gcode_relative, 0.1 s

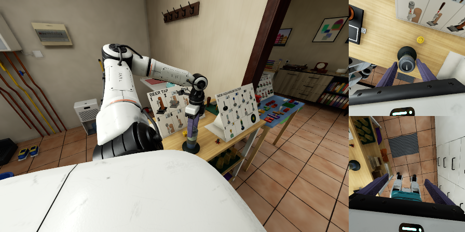R 370 41 374, 0 0 -100, 0 -100 0, 128. L 297 531 127, -1 0 -100, 68 74 0, 67. Base. Head 77 32. Camera 91 87 523, 20 82 -53, 97 -23 0

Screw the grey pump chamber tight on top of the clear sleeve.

T2 G91 G1 X0.0 Y0.0 Z0.0 A-0.1 B-0.2 C8.6 S66.5
